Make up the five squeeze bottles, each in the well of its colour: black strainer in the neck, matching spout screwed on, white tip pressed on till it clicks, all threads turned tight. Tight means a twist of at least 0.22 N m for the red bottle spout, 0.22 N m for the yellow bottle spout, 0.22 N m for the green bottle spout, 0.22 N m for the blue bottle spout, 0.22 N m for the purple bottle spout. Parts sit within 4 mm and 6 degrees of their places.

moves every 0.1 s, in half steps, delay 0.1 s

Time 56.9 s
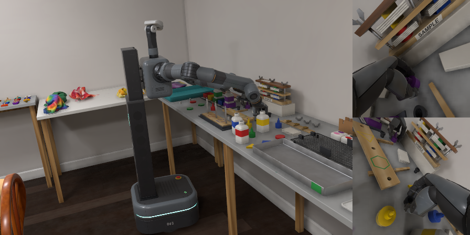C517 R603659717500600500565500576022t517527624i525565625m506566625r487541567e509574695 L604662808500600500405500468032t517477624i526429625m506428625r487460567e517616867

Rt500499500i500498499m500495500 Lt500501500i500501500m500506500
R500500500m500495500 Lt500497499i500502499m500502499r500500499
Rm500494500 Lt501492498i500503499m500502499r500500497
Rt500503500i500498500m500499500 Lt501488498i500504499
Rt500508499i500496500m500499499r500500499 Lt501492498r500500497
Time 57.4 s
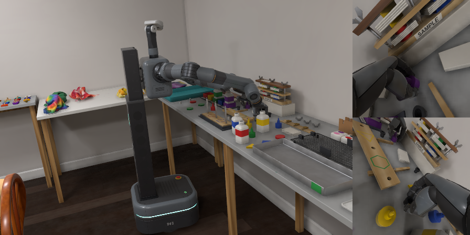C517 R603659718500600500565500576019t517525624i525563625m506559625r487541567e509574695 L604662808500600500405500468029t517476623i526431625m506430625r487460565e517616866

Rt501513497i500495499m500498498r500500497 L499496503m500504499r500500497
Rt501514496i500494498m500496497 L498484505500502500500i500505499r500500497
R498498501t501512497r500500497 L496466511500504500500t501493499r500500497
R499484507i499491498m500494498r500500497 L492444523500510500500
R497466514t501511497r500500497 L486428539500518500500t501492499r500500497
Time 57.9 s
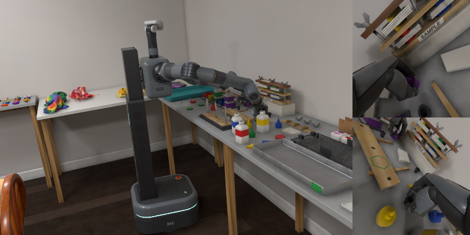C517 R603658718500600500565500576017t516528624i525563625m506560624r487541563e509574695 L603657809500600500405500470029t517476623i526431625m506431625r487460561e517616868

R494450527r500500497 L479420562500526500500t501491498
R490446537500502500500 L473420579500534500500t501490498i500505499m500504498r500499497e485486600
R485456561500506500500t502513497r500500497 L471422589501538502500t501489498i500506499m500505498e476480606
R480468585500506500500 L470420592499540503500
R474472607500506500500 L470420592499540503500r500499499
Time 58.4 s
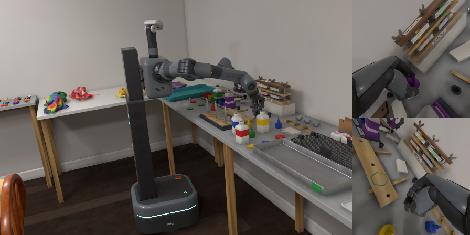C517 R599646731500600500567500574016t516527624i525562625m506559625r487541559e504568693 L596634830500600500400500502028t517476623i526431625m506431624r487459557e512612896

R471472619500508500500r500501498 L470420592500540500500
R470470626500510500500 L469422590500540500500
R470468631500510500500 L470424587501538502500
R470468631502510499500r500502499 L475434574501534502500
R471468628502510499500e536504517 L482448558498528501500
